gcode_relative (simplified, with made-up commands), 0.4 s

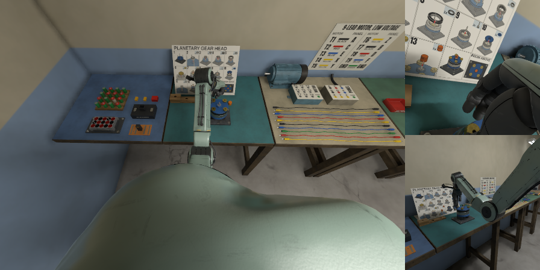R 678 -295 1005, 0 0 -100, 57 -82 0, 29, tips 14 29 150, 30 77 150, 8 77 150, -13 48 79. Base. Camera 91 -23 1652, 48 -17 -86, -33 -94 0

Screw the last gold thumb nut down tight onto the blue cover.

G91 G1 X-23.4 Y-1.5 Z0.3 A0.0 B0.0 C0.0 S23.4
M100 (thumb) 0.1 0.4 -1.0
M100 (middle) -0.2 -1.2 -0.1
M100 (base) 0.3 0.0 0.1
